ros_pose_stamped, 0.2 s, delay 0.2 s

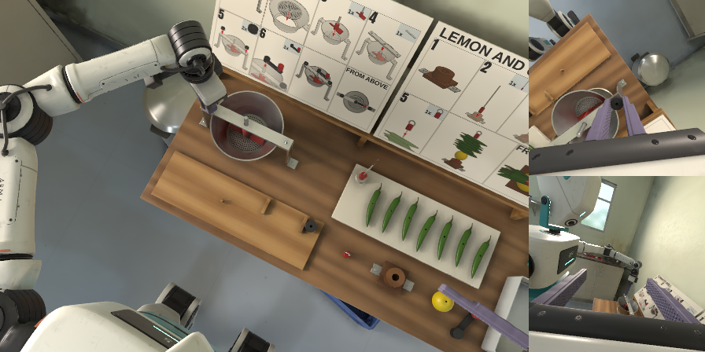R 330 -268 1265, 9 99 -7, 98 -8 16, 128. L 559 248 924, 0 0 -100, 42 91 0, 25. Base. Camera 283 -59 1915, 19 11 -97, 51 -86 0
right_pose: {position: {x: 0.3300, y: -0.2680, z: 1.2650}, orientation: {x: -0.500, y: -0.533, z: -0.539, w: 0.418}}
right_gripper: {position: 0.1280}
left_pose: {position: {x: 0.5594, y: 0.2476, z: 0.9244}, orientation: {x: -0.215, y: -0.977, z: 0.000, w: 0.001}}
left_gripper: {position: 0.0251}
base: {forward: 0.0000, left: 0.0000, turn_left: 0.000}

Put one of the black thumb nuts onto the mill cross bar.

right_pose: {position: {x: 0.3300, y: -0.2679, z: 1.2650}, orientation: {x: -0.500, y: -0.533, z: -0.539, w: 0.418}}
left_pose: {position: {x: 0.5594, y: 0.2476, z: 0.9244}, orientation: {x: -0.215, y: -0.977, z: 0.001, w: 0.001}}
left_gripper: {position: 0.0351}
base: {forward: -0.0001, left: 0.0000, turn_left: 0.000}
